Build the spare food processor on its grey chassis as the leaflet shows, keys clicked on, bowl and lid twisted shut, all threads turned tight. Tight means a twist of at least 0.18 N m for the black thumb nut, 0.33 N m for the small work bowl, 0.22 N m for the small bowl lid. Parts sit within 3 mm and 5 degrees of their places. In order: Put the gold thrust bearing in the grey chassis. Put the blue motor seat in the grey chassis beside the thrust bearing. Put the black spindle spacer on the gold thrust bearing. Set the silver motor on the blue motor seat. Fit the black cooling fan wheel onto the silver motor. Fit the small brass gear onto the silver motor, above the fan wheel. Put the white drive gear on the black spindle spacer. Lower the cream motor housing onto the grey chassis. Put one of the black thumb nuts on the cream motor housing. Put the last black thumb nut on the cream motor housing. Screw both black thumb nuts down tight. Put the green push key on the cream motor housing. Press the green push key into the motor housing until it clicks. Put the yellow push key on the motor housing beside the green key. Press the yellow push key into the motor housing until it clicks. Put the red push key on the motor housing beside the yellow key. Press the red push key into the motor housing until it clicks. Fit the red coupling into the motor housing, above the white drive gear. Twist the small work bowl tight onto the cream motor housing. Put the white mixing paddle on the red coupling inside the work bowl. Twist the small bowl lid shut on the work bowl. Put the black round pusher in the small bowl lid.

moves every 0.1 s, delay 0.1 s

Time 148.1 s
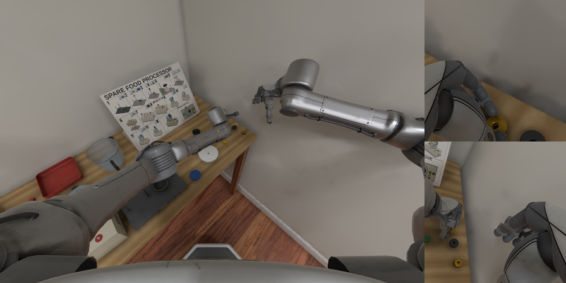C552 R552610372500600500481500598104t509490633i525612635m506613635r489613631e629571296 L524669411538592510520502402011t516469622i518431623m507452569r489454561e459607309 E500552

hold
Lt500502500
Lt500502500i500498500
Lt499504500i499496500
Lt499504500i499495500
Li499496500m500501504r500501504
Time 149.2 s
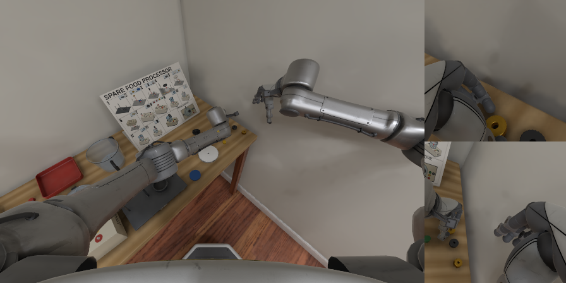C552 R552610372500600500481500598104t509490633i525612635m506613635r489613631e629571295 L524669411538592510520502402020t516475622i517424623m507453579r489456570e459607309 E500552

L499499498500492500500r500500501
L499498497500489500500e511498499
L499498497500487500500i500499500e512495501
L499499498500485500500e515492502
L499499498500486500500
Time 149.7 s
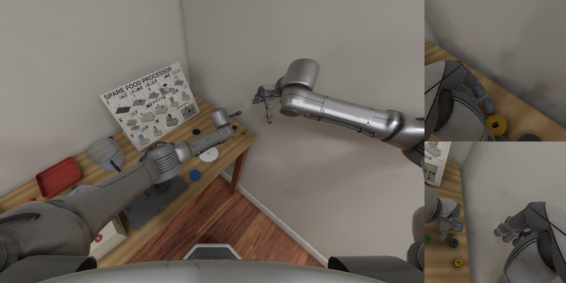C552 R552610372500600500481500598104t509490633i525612635m506613635r489613631e629571296 L524669411536592516537502407020t516475622i517424623m507453580r489456571e463606309 E500552

L499498498500488500500e515492501
L499498497500491500500
hold
hold
hold
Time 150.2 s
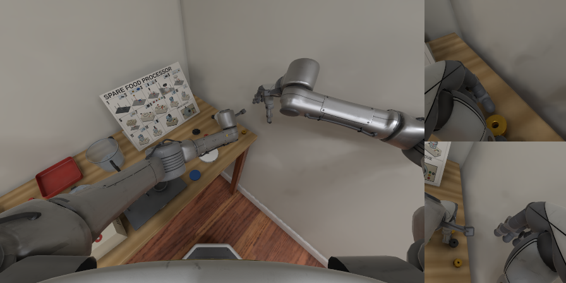C552 R552610372500600500481500598104t509490633i525612635m506613635r489613631e629571296 L524669411533592522552502415020t516475622i517423623m507453580r489456571e466604309 E500552

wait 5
Lt501496500i500503500
Lt501495500i500504500
Lt501495500i500504500
Lt501495500i501504500
L499498498500499500500t501495500i501504500
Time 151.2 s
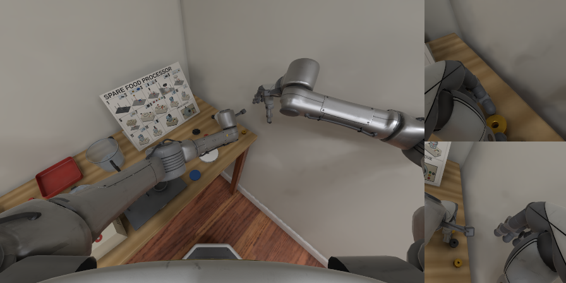C552 R552610372500600500481500598104t509490633i525612635m506613635r489613631e629571296 L524669411533592522552502414014t516470622i518427623m507453580r489456571e466604309 E500552

Lt501495500i501504500
Lt500499500i499500500
Lt500497499i500503499m500500498r500500498
Lm500500496r500500497
Lt500496499i501505499r500500497
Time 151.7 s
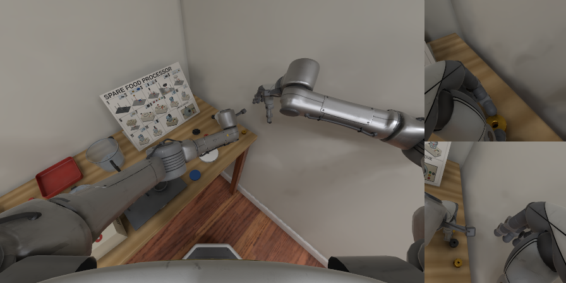C552 R552610372500600500481500598104t509490633i525612635m506613635r489613631e629571296 L524669411533592522552502415010t517467622i518429623m507453579r489456570e467604309 E500552

Lt500495499m500500497r500500497
Li501506498m500500497r500500497
Lt501494498m500500497r500500497
Lm500500497r500499497
L499498498t500494498m500500497r500499497e501495503
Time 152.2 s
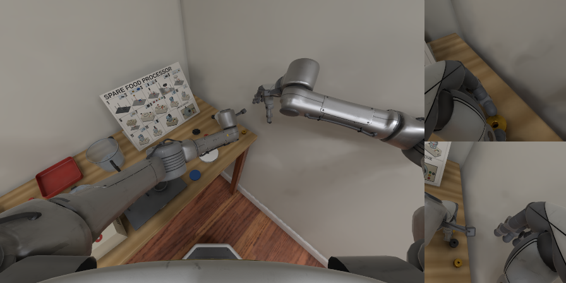C552 R552610372500600500481500598104t509490633i525612635m506613635r489613631e629571296 L524669411533592522552502415009t517467622i518430624m507453573r489456565e467604309 E500552

L498495497t500494499m500500497r500499497e495495505
L498490497500501500500t500495499m500500497e492495505
L497486497t500497499i500503499m500499499r500499499e491496505
L498483497t500497499m500499501r500499501e492495505
L495475494500502500500t500497499m500500503r500500502
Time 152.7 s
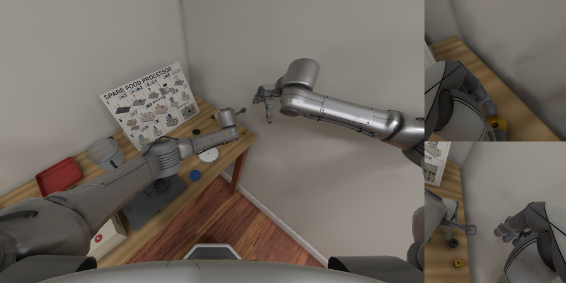C552 R552610372500600500481500598104t509490633i525612635m506613635r489613631e629571295 L524665410533592522552502415010t517467622i518430624m507452570r489455562e461603312 E500552

L491462487500505500500t500497499r500501503
L486455482500507500500
L484454479500508500500
L483456477499509500500t500496499i501504499
L482457475499510500500i501505498m500500499r500499499
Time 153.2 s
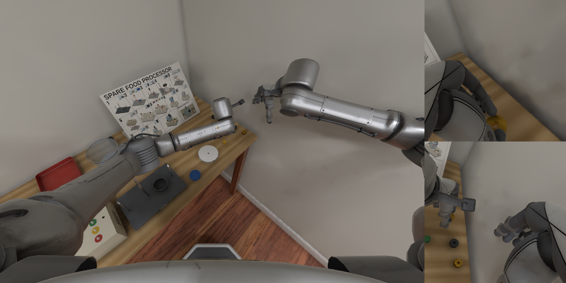C552 R552610372500600500481500598104t509490633i525612635m506613635r489613631e630571295 L518645402535592519543503410009t517467622i518430624m507453572r489455565e439603314 E500552

L482458475499510500500t500495498m500499498r500499498
L482459475499510499500t500494498i501506498m500499497r500499497
L483463477499509500500t500494498e470489502
L486469481499507500500t500494498m500500498r500499498e476488503
L491479488499505500500t500494498
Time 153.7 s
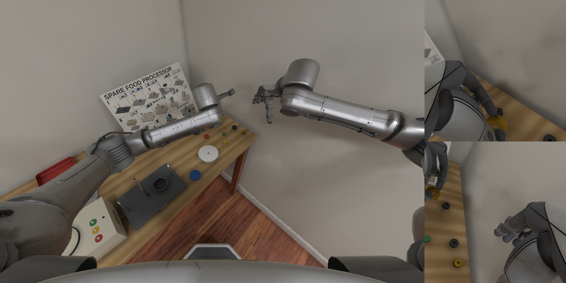C552 R552610372500600500481500598104t509490633i525612635m506613635r489613631e630571296 L509624390538592513527503404010t517467622i518430624m507452569r489454562e421600314 E500552

L496490494
Lt500495499i500505498
Lt500497499i500503498m500500501r500501501
Lt500497499i500503499m500500503r500501502
Lt500497499r500501503
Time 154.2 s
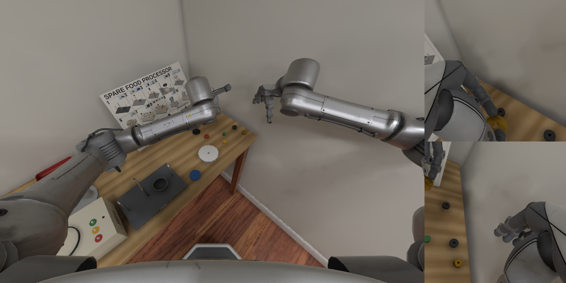C552 R552610372500600500481500598104t509490633i525612635m506613635r489613631e629571295 L508620388538592511524502403010t517467622i518430623m507452569r489454561e420599314 E500552

Lt500497499m500501503 B499500501
B493503510
B481508527
B468513544
Lt500497499m500500501r500501501 B459516555
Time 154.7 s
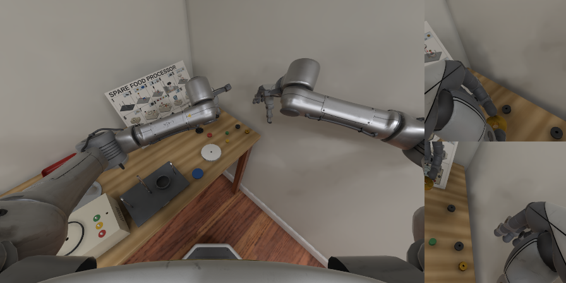C552 R551611371499600499481501598104t509490633i525612635m506613635r489613631e625571294 L507621386537592510524501403009t517467622i518430624m507453572r489455564e414598308 E500552

B456517559
B458516556
B466513546
B479508530
B492503513
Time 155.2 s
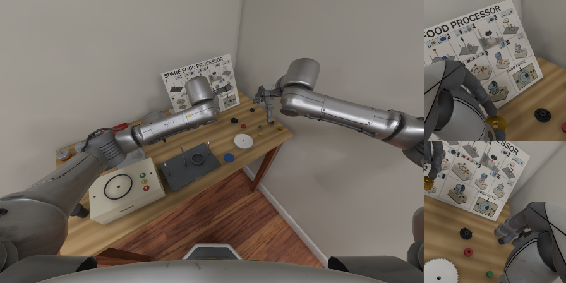C552 R553609373501600500481500598104t509490633i525612635m506613635r489613631e630571298 L509620388539592511524502403009t517467622i518430624m507453573r489456565e421599315 E500552

hold
hold
hold
L497496495
hold
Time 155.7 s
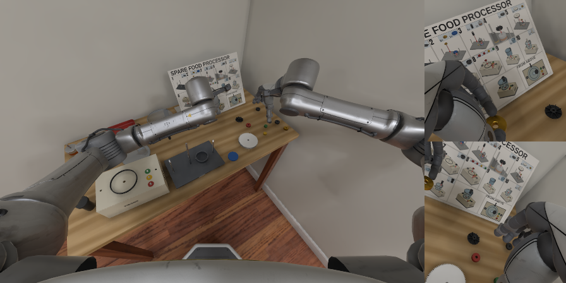C552 R552610372500600500481500598104t509490633i525612635m506613635r489613631e629571295 L508620387538592511524501403009t517467622i518430624m507453573r489456565e419598313 E500552

hold
hold
Lt499497499
Lt499497499
L497496495500501500500t499497499
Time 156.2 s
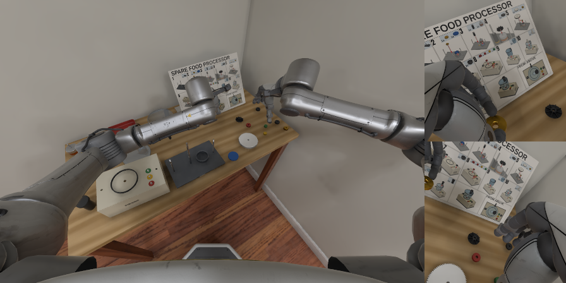C552 R552610372500600500481500598104t509490633i525612635m506613635r489613631e629571295 L508620388538592511524501403009t517467622i518430624m507453573r489456565e420599314 E500552

L491488488500504500500t499497499
L485483479500508500500t499497499
L478487469500512500500t499497499i501504498
L472494461500515499500t499497499
L470500458499516499500t499496499i501505498m500500499r500499499e452499476
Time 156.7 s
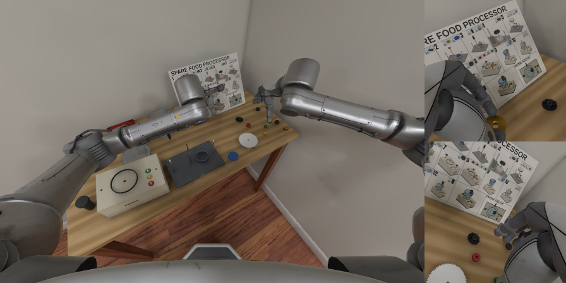C552 R552610372500600500481500598104t509490633i525612635m506613635r489613631e629571295 L501615377539592506511502401010t517467622i518430623m507453573r489456565e405598309 E500552

L470503457499517500500t500495498m500499498e452495475
L471505457499517500500t500494498i501505498m500499497r500499498e454493472
L471507457499516500500t500494498i501506498m500500497r500499497
L471508458499516500500t500494499m500500497
L474510462499515500500t500494499r500499498
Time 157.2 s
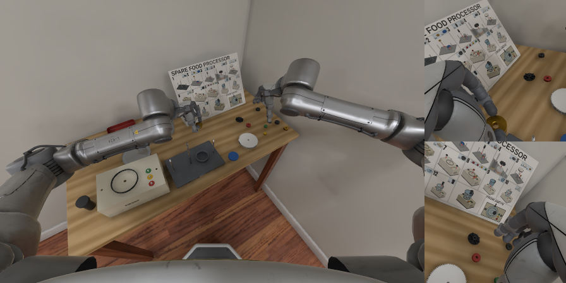C552 R552610372500600500481500598104t509490633i525612635m506613635r489613631e630571296 L486618355539592495481502402010t517467622i518430623m507452570r489454562e381596293 E500552

L481513473499511500500t500494498
L489514483499507500500t500494498m500499499
L496508492t499494498i500505498
L499502497499501500500t499496499i500503499m500500501
Lt499497499m500501503r500501502
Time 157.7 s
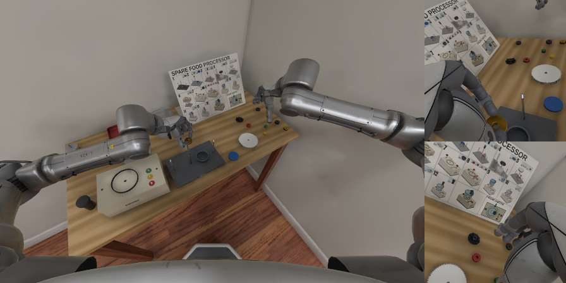C552 R552610373500600500481500598104t509490633i525612635m506613635r489613631e630571296 L479624344538592488468501405010t517467623i518430623m507451568r489453561e373595285 E500552

Lt499497499m500501504r500502503
Lt499497499
Lt499497499m500500502r500501502
Lt499497499
Lt499497499m500500501r500500501
Lt499497499r500500501
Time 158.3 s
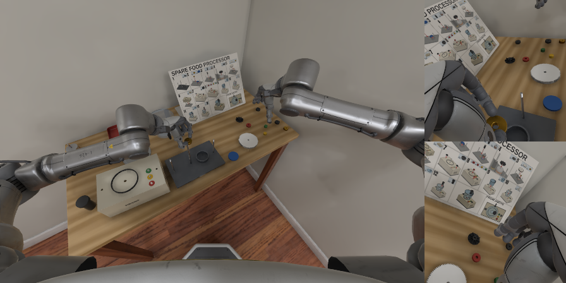C552 R552610373500600500481500598104t509490633i525612635m506613635r489613631e630571296 L478624344538592488467501405010t517467623i518430623m507452573r489455565e373594285 E500552

Lt499497499
L500500499t499497499
Lt499497499
Lt499497499
Lt499497499
Lt499497499
Lt499497499
L499499498t499497499
L496500497t499497499
L495501498t499497499
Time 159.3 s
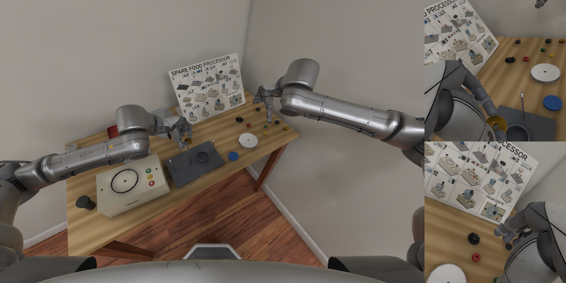C552 R552610373500600500481500598104t509490633i525612635m506613635r489613631e630571296 L478624344538592488467501405010t517467623i518430623m507452573r489455565e373594284 E500552

L497503498t499497499
L499505499t499497499
L500506499t499497499
L501504499t499497499
Lt499497499
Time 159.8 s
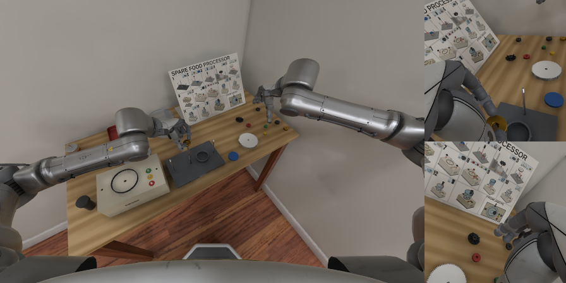C552 R552610373500600500481500598104t509490633i525612635m506613635r489613631e630571296 L477627344538592488467501405010t517467623i518430624m507452573r489455565e372596283 E500552

Lt499497499
Lt499497499
Lt499497499
L500509498t499497499
L500522498t499497499
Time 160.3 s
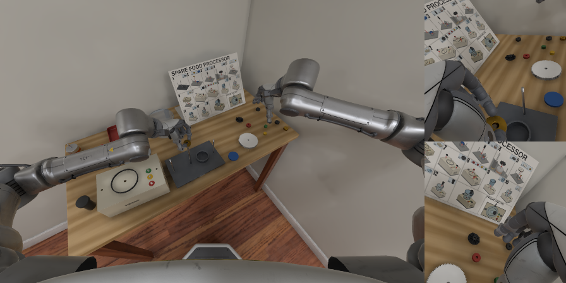C552 R552610373500600500481500598104t509490633i525612635m506613635r489613631e630571296 L477628344538592488467501406010t517467623i518430624m507452573r489455565e373597282 E500552

L500531499t499497499
L500534499t499496499
L499536498t499496498i501505498m500500499r500500499
L499535499t499495498r500499498
L500535499t499495498i501506497m500500498
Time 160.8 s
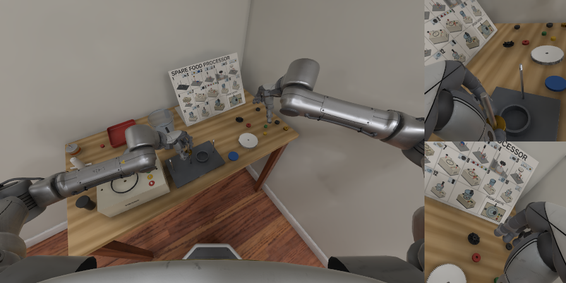C552 R552610373500600500481500598104t509490633i525612635m506613635r489613631e630571296 L477647344538592487467501406010t517467622i518430624m507452572r489455564e376606276 E500552

L500535498t499494499m500500497r500499498e507514491
L500531499t499494499r500499498
L499527499t499494499m500499497r500499498
L499520499t499494498
L500513498t499494498i501506498r500500499
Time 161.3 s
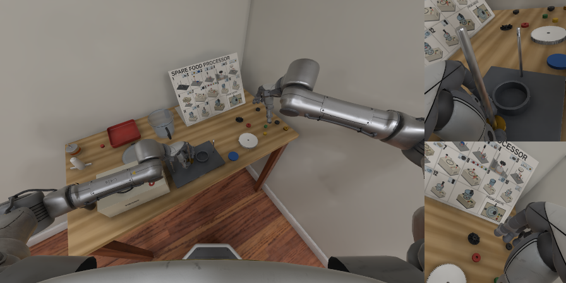C552 R552610373500600500481500598104t509490633i525612635m506613635r489613631e630571296 L477663344538592488467501406010t517467623i518430623m507451568r489453561e379613272 E500552

L500506498t499494498
Lt499494498
L500500499t499495498
Lt499497499i501504499m500500501
Lt499498499i501503499m500501502r500501502
